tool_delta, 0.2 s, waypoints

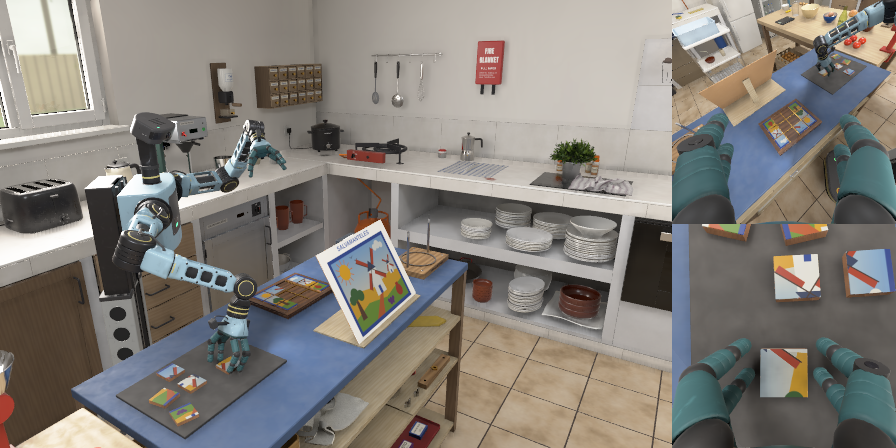R -331 818 1205, -25 91 -32, -78 0 62, 67, tips 19 -42 131, 19 41 131, -19 41 131, -19 -42 131. L -275 412 1885, 30 57 -76, -95 13 -27, 112, tips 19 66 131, 19 -66 131, -19 -66 131, -19 66 131. Base. Camera 848, -1 32 95, 100 2 0

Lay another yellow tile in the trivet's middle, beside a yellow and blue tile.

R500500501500500500478t500512500i500489500m500488500r500512500 L500500500500500500500 B500500500
